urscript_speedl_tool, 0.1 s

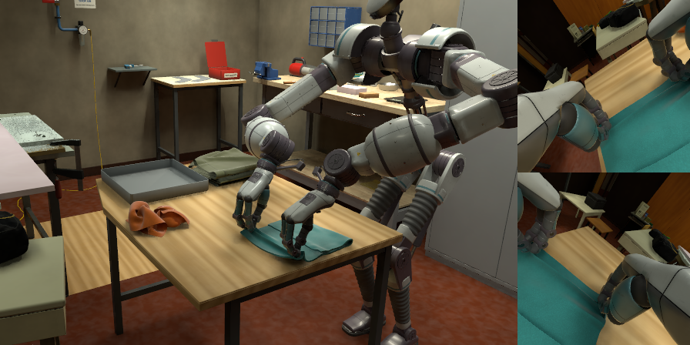R -4 614 1377, -3 100 -3, -70 -4 -71, 0, tips 21 57 149, 28 69 154, 5 68 153. L 119 613 1226, -4 100 -2, 83 4 55, 0, tips 23 -57 149, 32 -68 154, 6 -66 152. Base. Camera 1372, 1 31 95, 100 -3 0

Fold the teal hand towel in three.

speedl(in_tool([-0.001, -0.006, -0.034, -0.03, 0.01, -0.02]), a=5) # right
rq_move(255) # right
set_thumb([0.000, 0.000, 0.000]) # right
set_index([0.000, 0.000, 0.000]) # right
set_middle([0.000, 0.000, 0.000]) # right
speedl(in_tool([-0.002, 0.003, -0.030, 0.07, -0.01, 0.04]), a=5) # left
rq_move(254) # left
set_thumb([0.000, 0.000, 0.000]) # left
set_index([0.000, 0.000, 0.000]) # left
set_middle([0.000, 0.000, 0.000]) # left
set_base([0.000, 0.000, 0.00])
